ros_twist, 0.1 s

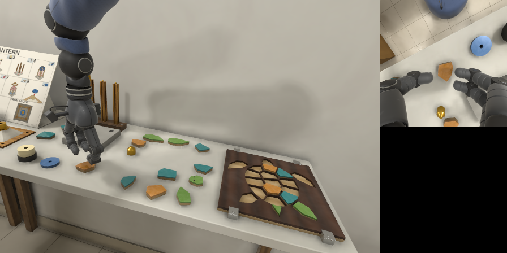R 480 -498 46, 0 -1 -100, 74 67 -1, 42, tips 0 -33 159, 15 32 160, -15 32 160. Base. Camera -90 -711 409, 91 -13 -39, -9 -99 11

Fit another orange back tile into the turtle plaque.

twist: {linear: {x: 0.004, y: 0.001, z: -0.013}, angular: {x: 0.00, y: 0.00, z: 0.00}}
gripper: {position: 0.043}
thumb: {thumb_x: 0.000, thumb_y: 0.000, thumb_z: 0.000}
index: {index_x: 0.000, index_y: 0.000, index_z: 0.000}
middle: {middle_x: 0.000, middle_y: 0.000, middle_z: 0.000}
cmd_vel: {linear: {x: 0.000, y: 0.000}, angular: {z: 0.00}}
